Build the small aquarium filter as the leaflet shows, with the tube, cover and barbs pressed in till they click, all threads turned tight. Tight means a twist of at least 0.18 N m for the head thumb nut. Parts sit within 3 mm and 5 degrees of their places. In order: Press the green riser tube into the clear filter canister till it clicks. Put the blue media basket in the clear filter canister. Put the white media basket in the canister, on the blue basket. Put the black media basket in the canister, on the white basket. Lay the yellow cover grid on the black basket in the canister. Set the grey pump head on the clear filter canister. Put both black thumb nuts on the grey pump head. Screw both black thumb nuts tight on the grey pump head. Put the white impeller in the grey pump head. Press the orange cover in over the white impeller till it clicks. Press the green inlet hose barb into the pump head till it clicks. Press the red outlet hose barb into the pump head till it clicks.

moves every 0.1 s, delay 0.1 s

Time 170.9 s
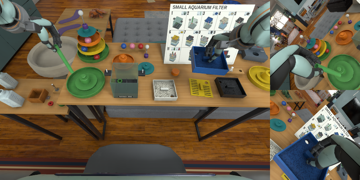C557 R568583333500600500501500600007t514528605i520549605m506547604e625537264 L433572334499600500492500400007t513471605i520451605m506452605e371534264 E500554

B499535500
B499530500
B499525500
B499521500
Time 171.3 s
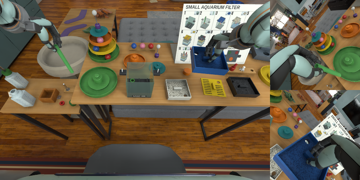C557 R568583333500600500501500600007t514528605i520549605m506547604e627537264 L433572334500600500492500400007t513471605i520451605m506452605e373534264 E500554

Rt498516494m499490494 B499517500
B499512500
B500507500
hold
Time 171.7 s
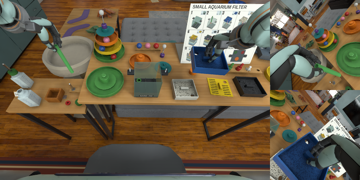C557 R568583333500600500501500600007t514528605i520549605m506547604e628537264 L433572334499600500492500400007t513471605i520451605m506452605e373534264 E500554

hold
hold
Li499503499
hold
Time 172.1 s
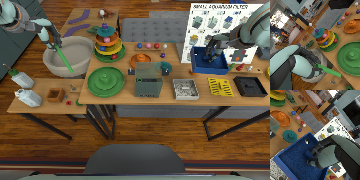C557 R567583333500600500501500600007t514528605i520549605m506547604e627537264 L433572334499600500492500400007t513471605i520451605m506452605e372534264 E500554

hold
hold
hold
hold
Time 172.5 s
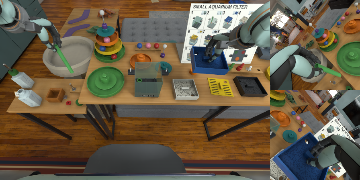C557 R567583333500600500501500600007t514528605i520549605m506547604e627537264 L433572334499600500492500400007t513471605i520450605m506452605e373534264 E500554

L512500501
L525499503
L535497506
L543494508501500500500
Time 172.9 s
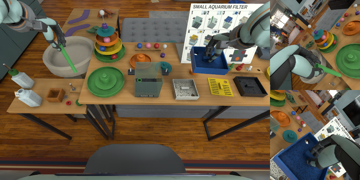C557 R567583334500600500501500600007t514528605i520549605m506547604e627537264 L440571336499600500492500400007t513471605i520450605m506452605e377534273 E500554

L547492508
L549491508
L549491508501500499500
L549490508
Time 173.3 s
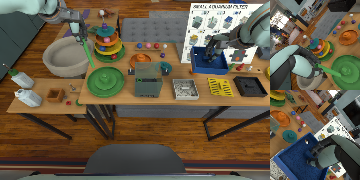C557 R567583333500600500501500600007t514528605i520549605m506547604e627537264 L461567340499600500492500400007t513471605i520450605m506452605e392532290 E500554

L548490508
Rt497516494m499491495 L548491508
L549493508502500499500
L548497508
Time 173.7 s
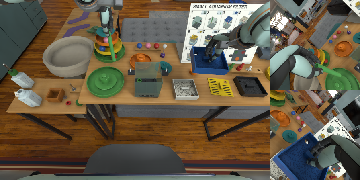C557 R567583333500600500501500600007t513529605i520549605m506547604e627537264 L483563344499600501492501400007t513471605i520450605m506452605e411527301 E500554

L546503508502501499500
L542510507
L529519504
L514526502501500499500
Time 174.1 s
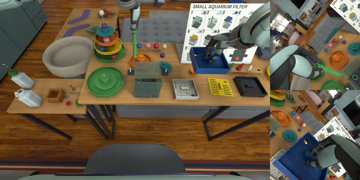C557 R567583333500600500501500600007t512529605i520549605m506548604e626537264 L502565348499600503491503400007t513471605i520450605m506452605e428529307 E500554

L504524501
Rt500516494m499489495 L499517499501500499500
L498510498
hold
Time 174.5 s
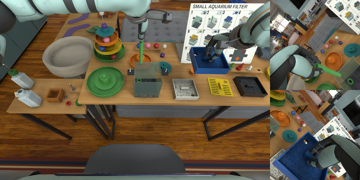C557 R567583333500600500501500600007t512529605i520549605m506548605e627537264 L505574348500600504492504400007t513471605i520450605m506452605e429533308 E500554

hold
hold
hold
hold
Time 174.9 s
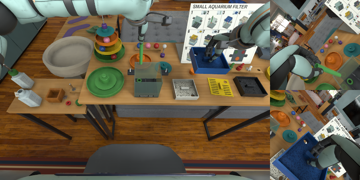C557 R567583333500600500501500600007t512529605i520549605m506548605e626537264 L505574348500600504492504400007t513471605i520450605m506452605e429533308 E500554

L497501499
L497501499
hold
Lt499492497i500504499
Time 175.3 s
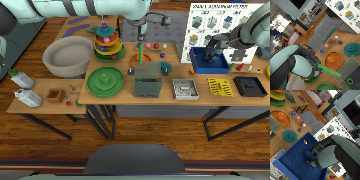C557 R567583333500600500501500600007t512529605i520549605m506548605e627537264 L505574348500600504492504400007t513471605i520450605m506452605e429533308 E500554

hold
hold
L498508499499500501500
L498517499498500501500
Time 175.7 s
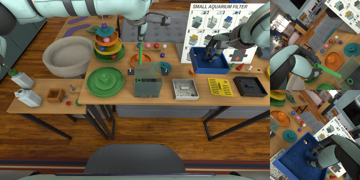C557 R567583333500600500501500600007t512529605i520549605m506548605e626537264 L505575349500600504492504400007t512471604i521451605m506452605e429534309 E500554

Rt501516494i500495498 L499525499498500501500
L499530499
L498532499e499521503
L498532498t501492498i499503499e500524503
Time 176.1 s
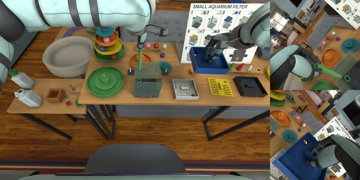C557 R567583333500600500501500600007t513529605i520549605m506548605e626537264 L505586349499600501492501400007t512471604i521451605m506452605e429541310 E500554

L499528498e501519502
L499524499e501513501
L499519499
L499514499
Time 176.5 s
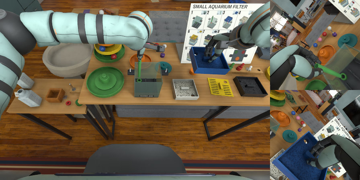C557 R567583333500600500501500600007t513529605i520549605m506548605e627537264 L505598349499600501492501400007t513471604i521451605m506452605e429549311 E500554

hold
L499502499
hold
hold
hold
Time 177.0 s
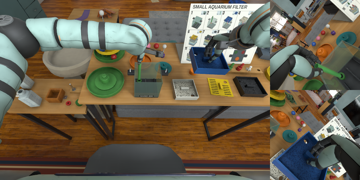C557 R567583333500600500501500600007t513529605i520549605m506548605e627537264 L505601349499600501492501400007t513471605i521451605m506452605e429550311 E500554

L499502499
L499505500
L499506500
L499506500
L499506499
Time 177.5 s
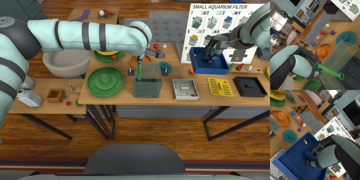C557 R567583333500600500501500600007t513529605i520549605m506548605e627537264 L505603349499600501492501400007t513471605i521451605m506452605e430551311 E500554

L499506499
L499505499
L499505499
L499505498t502492498
